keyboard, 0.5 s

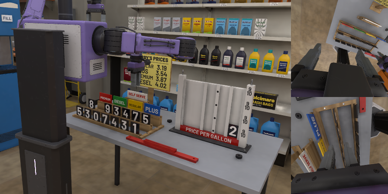R -41 302 1387, 1 100 0, -58 0 -82, 26. L -312 -5 1688, 0 100 0, 91 0 -42, 94. Base. Camera 558, 1 26 97, 100 -4 0

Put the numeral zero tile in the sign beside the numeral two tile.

R> a109 f53 w22
